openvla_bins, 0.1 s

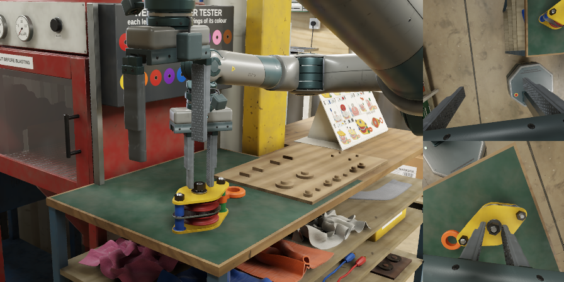R -25 90 1162, -2 97 25, -95 6 -30, 35. L -60 2 762, -1 97 25, 58 -19 79, 128. Base. Camera 474, 2 -97 -25

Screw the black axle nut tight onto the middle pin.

128 128 128 129 89 118 70 128 128 128 128 128 128 255 128 128 128
